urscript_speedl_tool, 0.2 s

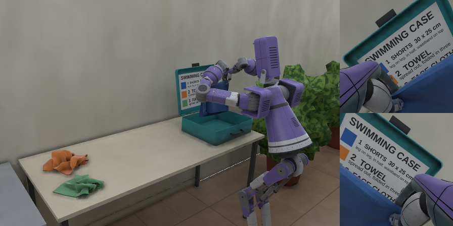R 457 550 2293, -9 99 10, -63 -14 77, 5, tips 15 40 122, 20 60 125, 4 60 125, -12 56 122. L 294 549 2160, -9 99 11, 63 14 -77, 1, tips 17 -44 122, 21 -61 126, 4 -59 125, -12 -54 122. Base. Camera 922, 1 33 94, 100 -3 0

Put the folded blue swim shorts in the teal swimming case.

speedl(in_tool([0.000, 0.000, 0.000, 0.00, 0.00, 0.00]), a=5) # right
rq_move(255) # right
set_thumb([0.000, 0.000, 0.000]) # right
set_index([0.000, 0.000, 0.000]) # right
set_middle([0.000, 0.000, 0.000]) # right
set_ring([0.000, 0.000, 0.000]) # right
speedl(in_tool([0.000, 0.000, 0.000, 0.00, 0.00, 0.00]), a=5) # left
rq_move(255) # left
set_thumb([0.000, 0.000, 0.000]) # left
set_index([0.000, 0.000, 0.000]) # left
set_middle([0.000, 0.000, 0.000]) # left
set_ring([0.000, 0.000, 0.000]) # left
set_base([0.000, -0.045, 0.00])
